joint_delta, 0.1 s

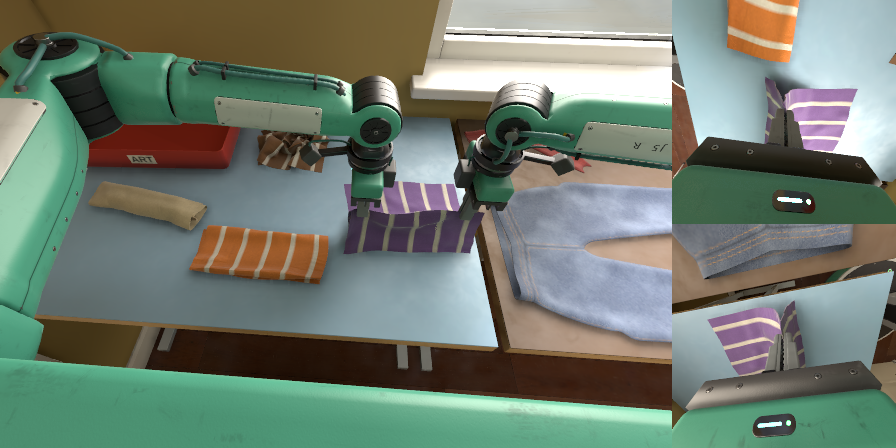R joints 97 48 -105 116 -90 79 -23, 513 -209 101, 0 0 -100, -100 0 0, 2. L joints 91 17 -97 103 89 -83 -4, 508 -18 98, 0 0 -100, 100 0 0, 2. Torso joints 552. Base. Head 4 54. Camera 128 4 573, 58 4 -81, 7 -100 0

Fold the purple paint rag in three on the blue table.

R528492526485540534489501 L525505526488532472482501
